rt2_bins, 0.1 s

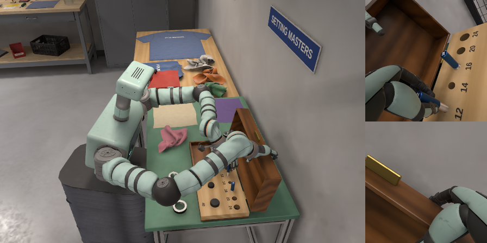R 692 -98 1044, 7 34 -94, 95 25 16, 81, tips 13 -10 103, 18 91 104, 3 90 105. L 573 -56 927, 4 -2 -100, -93 36 -5, 6, tips 12 -31 105, 17 -51 106, 3 -48 105. Base. Camera 539 -955 1847, -14 79 -60, 99 16 -2

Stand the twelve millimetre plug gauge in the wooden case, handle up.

0 128 128 128 128 128 128 0 128 128 128 128 128 128 128 128 128 128 128 127 128 128 128 255 128 128 128 128 128 128 128 128 128 128 128 128
